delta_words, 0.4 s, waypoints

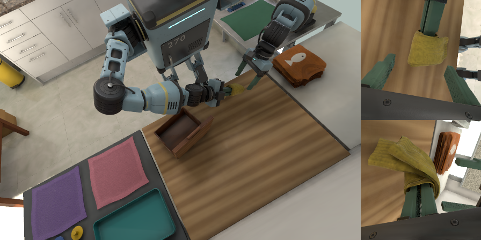R 93 711 512, 78 51 36, 26 -80 54, 4. L 148 672 533, -46 87 -20, -40 0 92, 80. Base. Camera 817, -17 87 47, 98 19 0

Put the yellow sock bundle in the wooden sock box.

R tipaway 0 close 4 L left 5 down 6 away 1 tipaway 0
